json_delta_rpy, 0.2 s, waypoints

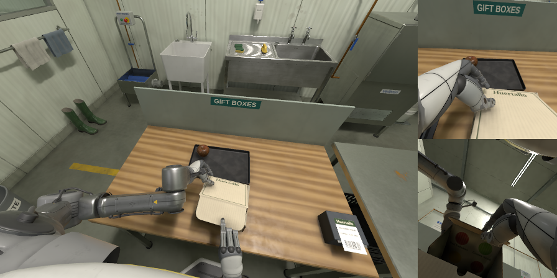R 305 9 170, 96 28 0, 0 0 100, 0, tips 17 40 134, 20 54 135, 7 48 68, -11 47 60. L 477 96 149, 8 -57 -82, -93 -33 14, 16, tips 15 -28 134, 17 -74 136, 6 -47 80, -11 -43 71. Camera 129 20 780, 66 17 -73, 24 -97 0

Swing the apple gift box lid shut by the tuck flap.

{"right": {"position": {"x": 1.7, "y": -0.5, "z": -1.1}, "rotation": {"roll": -0.1, "pitch": 0.3, "yaw": -0.2}, "thumb": {"thumb_x": 2.1, "thumb_y": 21.4, "thumb_z": -9.0}, "index": {"index_x": 2.3, "index_y": -18.1, "index_z": -9.3}, "middle": {"middle_x": 0.0, "middle_y": -1.3, "middle_z": 1.3}, "ring": {"ring_x": 0.0, "ring_y": -0.7, "ring_z": 0.3}}, "left": {"position": {"x": -0.1, "y": 0.8, "z": -0.3}, "rotation": {"roll": -0.3, "pitch": -0.1, "yaw": 0.9}, "grip": 0.16, "thumb": {"thumb_x": 0.0, "thumb_y": 0.1, "thumb_z": -0.7}, "index": {"index_x": -0.2, "index_y": 0.4, "index_z": 0.0}, "middle": {"middle_x": -0.1, "middle_y": -0.2, "middle_z": 0.3}, "ring": {"ring_x": 0.0, "ring_y": 0.0, "ring_z": -0.9}}}
